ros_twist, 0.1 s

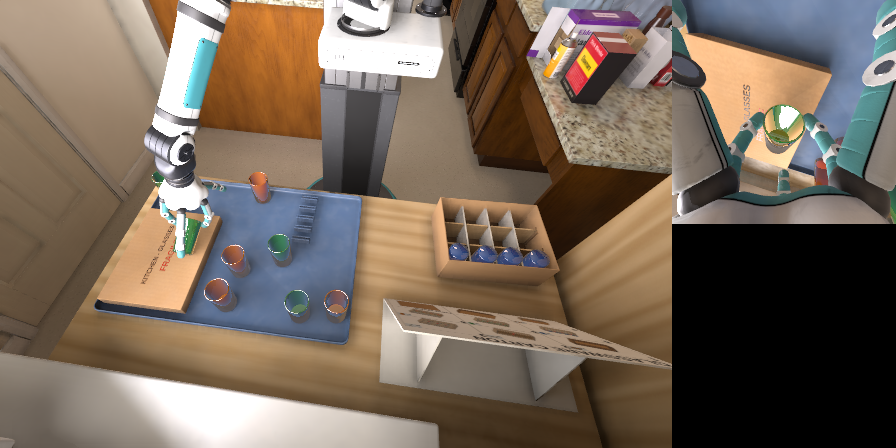R 578 -384 889, 5 -20 -98, 66 74 -12, 158, tips 0 -118 127, 111 -36 129, 19 29 153, -69 95 129, -32 -11 152. Base. Camera 986 47 1552, -56 -6 -83, -14 99 2

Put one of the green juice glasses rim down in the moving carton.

twist: {linear: {x: -0.016, y: 0.000, z: -0.037}, angular: {x: -0.04, y: -0.01, z: 0.00}}
gripper: {position: 0.158}
thumb: {thumb_x: 0.000, thumb_y: 0.000, thumb_z: 0.000}
index: {index_x: 0.000, index_y: 0.000, index_z: 0.000}
middle: {middle_x: 0.000, middle_y: 0.000, middle_z: 0.000}
ring: {ring_x: 0.000, ring_y: 0.000, ring_z: 0.000}
little: {little_x: 0.000, little_y: 0.000, little_z: 0.000}
cmd_vel: {linear: {x: 0.000, y: 0.000}, angular: {z: 0.00}}
